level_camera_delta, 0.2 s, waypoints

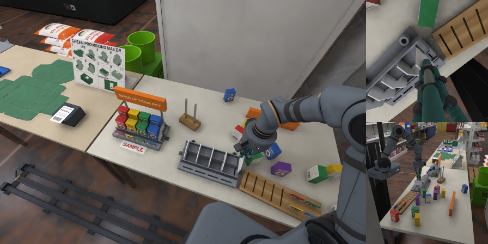R 266 660 299, 1 100 0, 94 -1 -33, 9. Base. Camera 817, 0 81 59, 100 0 0

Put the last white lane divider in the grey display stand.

R499508501501500500498 B500500500
